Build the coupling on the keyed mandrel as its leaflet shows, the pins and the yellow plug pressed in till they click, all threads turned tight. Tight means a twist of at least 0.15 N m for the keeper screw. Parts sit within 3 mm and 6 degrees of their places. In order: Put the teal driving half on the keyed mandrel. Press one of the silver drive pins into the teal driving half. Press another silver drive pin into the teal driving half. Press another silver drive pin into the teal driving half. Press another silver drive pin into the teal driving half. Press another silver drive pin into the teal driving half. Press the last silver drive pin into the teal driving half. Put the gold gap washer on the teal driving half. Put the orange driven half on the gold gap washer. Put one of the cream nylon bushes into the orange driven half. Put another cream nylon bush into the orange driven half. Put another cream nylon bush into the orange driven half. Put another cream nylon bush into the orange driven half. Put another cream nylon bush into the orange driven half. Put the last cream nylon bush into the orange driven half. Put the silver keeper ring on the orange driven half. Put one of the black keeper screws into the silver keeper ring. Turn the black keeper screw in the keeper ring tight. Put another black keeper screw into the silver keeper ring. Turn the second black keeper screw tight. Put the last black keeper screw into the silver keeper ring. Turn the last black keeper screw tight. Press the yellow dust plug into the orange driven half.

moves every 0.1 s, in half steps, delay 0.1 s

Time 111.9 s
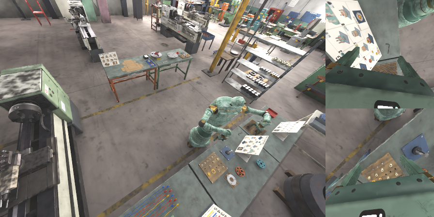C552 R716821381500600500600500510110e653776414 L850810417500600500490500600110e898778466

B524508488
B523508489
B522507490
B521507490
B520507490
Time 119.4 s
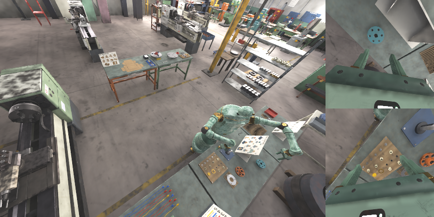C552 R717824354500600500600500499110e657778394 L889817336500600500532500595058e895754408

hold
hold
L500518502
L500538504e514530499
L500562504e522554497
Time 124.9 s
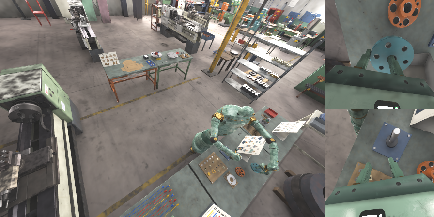C552 R757854349522588542593495463050e693803375 L836856304501600500456501590050e855783371

R538524498512508497500 L414472528502474502500e474470495
R538526500512508499500 L418472542502472502500e482460497
R538526500512508499500 L421472556504474502500
R538524498512508499500 L429472564504476502500
R532524500512508499500 L436474573504476502500
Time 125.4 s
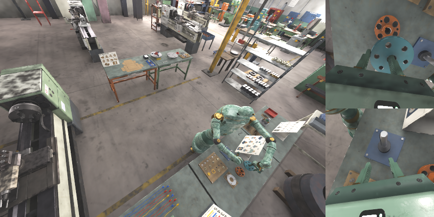C552 R767861348526583550590498457050e704806373 L815852311501600499437502577050e852775371

R526522503508506498500 L442474577504478502500
R516522507 L446476583504480502500
R510520508500502500500 L449476588504480504500e497450512
R505514510 L455478590504480504500
R512504509 L443480601506486508500
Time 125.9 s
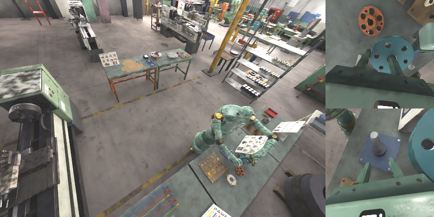C552 R771868348530579553588499452050e710812374 L802848332504600497420505560050e851760374

R516496507 L437496603505486512500
L468510586504486504460
L485508549
R498500502 L495502516
hold
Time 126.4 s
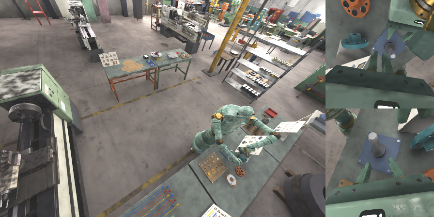C552 R773868349529579554588500452050e713811374 L791847351500600499414501551000e848755375

hold
hold
L500498502500500500500
hold
hold
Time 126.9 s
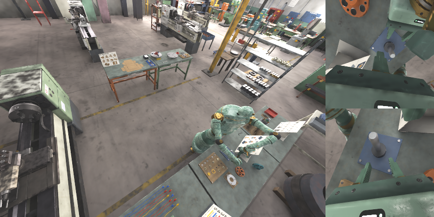C552 R773869349529579554588500453050e713811374 L791847351500600500414500551000e849755375

hold
hold
L500500500
hold
hold
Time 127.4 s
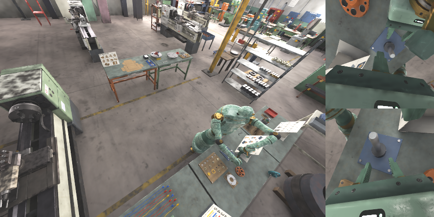C552 R773869349529579554588500453050e713811374 L791847351500600500414500551000e849755375

hold
hold
hold
hold
hold
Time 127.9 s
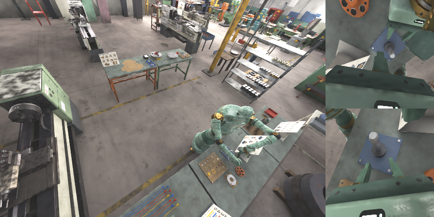C552 R773869349529579554588500453050e713811374 L791847351500600500414500551000e849755375

hold
hold
hold
hold
hold
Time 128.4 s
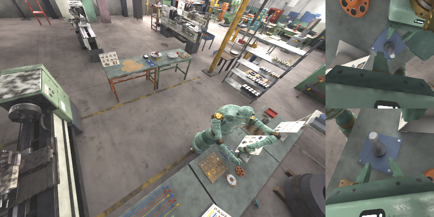C552 R773869349529579554588500453050e713811374 L791847351500600500414500551000e849755375

hold
hold
hold
hold
hold
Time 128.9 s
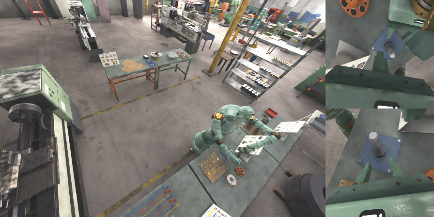C552 R773869349529579554588500453050e713811374 L791847351500600500414500551000e849755375

hold
hold
hold
hold
hold
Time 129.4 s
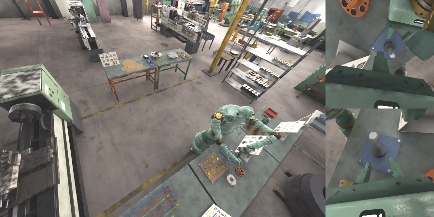C552 R773869349529579554588500453050e713811374 L791847351500600500414500551000e849755375

hold
hold
hold
hold
hold
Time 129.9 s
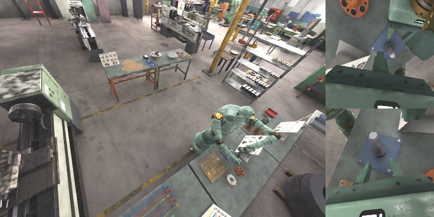C552 R773869349529579554588500453050e713811374 L791847351500600500414500551000e849755375

hold
hold
hold
hold
hold
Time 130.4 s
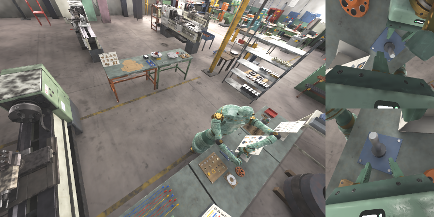C552 R773869349529579554588500453050e713811374 L791847351500600500414500551000e849755375

hold
hold
hold
hold
hold
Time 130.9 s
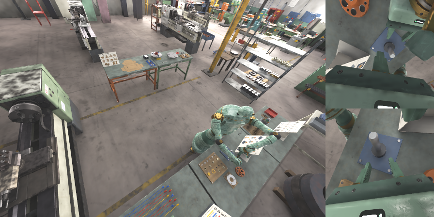C552 R773869349529579554588500453050e713811374 L791847351500600500414500551000e849755375

hold
hold
hold
hold
hold
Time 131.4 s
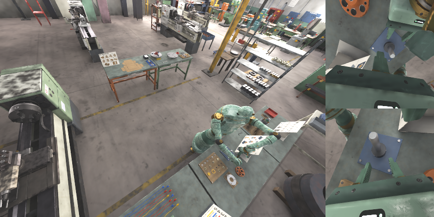C552 R773869349529579554588500453050e713811374 L791847351500600500414500551000e849755375

hold
hold
hold
hold
hold
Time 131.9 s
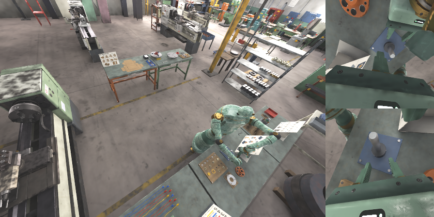C552 R773869349529579554588500453050e713811374 L791847351500600500414500551000e849755375

hold
hold
hold
hold
hold
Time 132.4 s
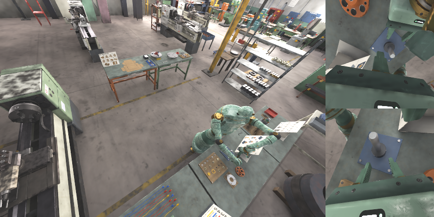C552 R773869349529579554588500453050e713811374 L791847351500600500414500551000e849755375

hold
hold
hold
hold
hold
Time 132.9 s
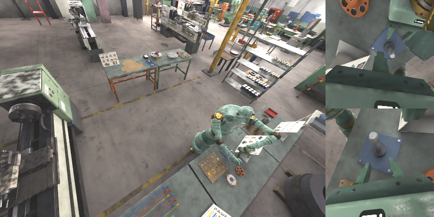C552 R773869349529579554588500453050e713811374 L791847351500600500414500551000e849755375

hold
hold
hold
hold
hold
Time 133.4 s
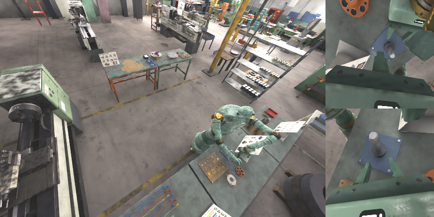C552 R773869349529579554588500453050e713811374 L791847351500600500414500551000e849755375

hold
hold
hold
hold
hold
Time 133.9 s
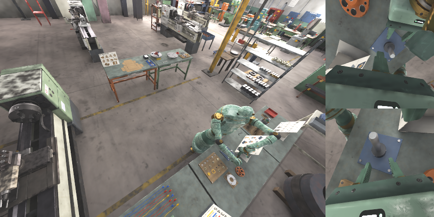C552 R773869349529579554588500453050e713811374 L791847351500600500414500551000e849755375

hold
hold
hold
hold
hold
